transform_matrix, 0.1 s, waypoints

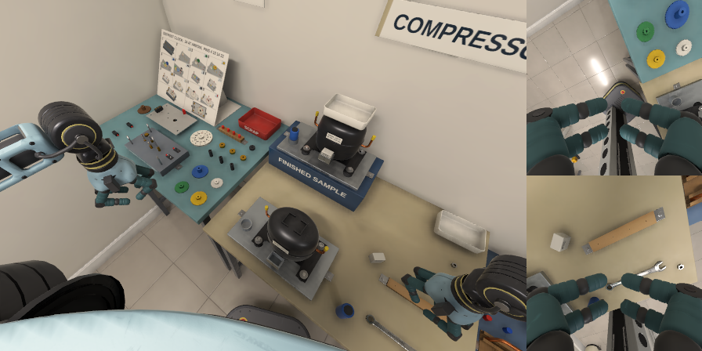R 261 -329 924, 0 1 -100, -75 -67 -1, 14, tips 19 -15 109, 19 15 109, -19 15 109, -19 -15 109. L 317 387 1037, 0 0 -100, 63 -77 0, 14, tips 19 15 109, 19 -15 109, -19 -15 109, -19 15 109. Base. Camera 123 17 1493, 58 13 -80, 22 -97 0
right matrix: 0.666 -0.746 0.004 0.261 -0.746 -0.666 0.008 -0.329 -0.004 -0.008 -1.000 0.924; gripper: 0.014; thumb: 0.019 -0.015 0.109; index: 0.019 0.015 0.109; middle: -0.019 0.015 0.109; ring: -0.019 -0.015 0.109
left matrix: 0.773 0.634 -0.004 0.317 0.634 -0.773 0.001 0.387 -0.002 -0.003 -1.000 1.037; gripper: 0.014; thumb: 0.019 0.015 0.109; index: 0.019 -0.015 0.109; middle: -0.019 -0.015 0.109; ring: -0.019 0.015 0.109
base: 0.000 0.000 0.000

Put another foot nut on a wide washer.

right matrix: 0.359 -0.933 0.001 0.209 -0.933 -0.359 0.006 -0.371 -0.005 -0.004 -1.000 0.894; gripper: 0.015
left matrix: 0.773 0.634 -0.003 0.317 0.634 -0.773 0.002 0.388 -0.001 -0.004 -1.000 1.036; ring: -0.019 0.015 0.110
base: 0.000 0.000 -0.001
